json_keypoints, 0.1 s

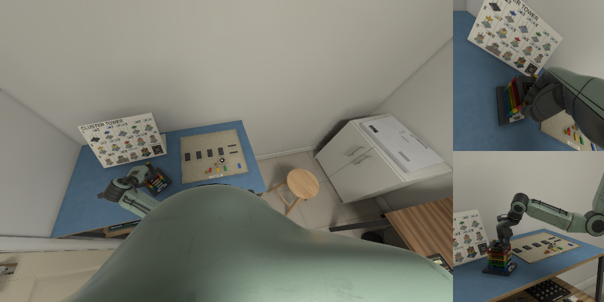R 473 360 159, 0 0 -100, 100 -6 0, 3, tips 20 41 149, 22 72 150, 8 54 76, -13 51 67. Base. Camera 98 -13 941, 52 -11 -85, -20 -98 0
{"arm": {"points": [472.8, 359.9, 278.9, 461.2, 361.0, 158.9, 484.2, 359.7, 158.8], "thumb": [19.8, 40.6, 148.7], "index": [21.6, 71.9, 150.3], "middle": [8.2, 53.6, 75.9], "ring": [-13.5, 51.1, 67.4]}, "base": [0.0, 0.0, 0.000]}

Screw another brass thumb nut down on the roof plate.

{"arm": {"points": [472.9, 360.0, 279.1, 463.6, 364.4, 159.1, 482.4, 356.4, 159.1], "thumb": [21.0, 54.7, 144.0], "index": [23.4, 58.6, 146.1], "middle": [8.2, 53.6, 75.8], "ring": [-13.4, 50.7, 68.0]}}
